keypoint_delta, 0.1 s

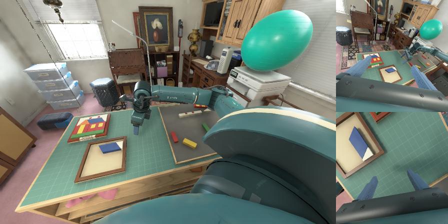R -145 402 393, -25 96 10, 11 -8 99, 81. L -438 113 103, 33 33 88, 94 -8 -33, 110. Base. Head -43 39. Camera 1359, 0 63 78, 100 0 0

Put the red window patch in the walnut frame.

R532499517485507501529490539 L500500500 B500500500
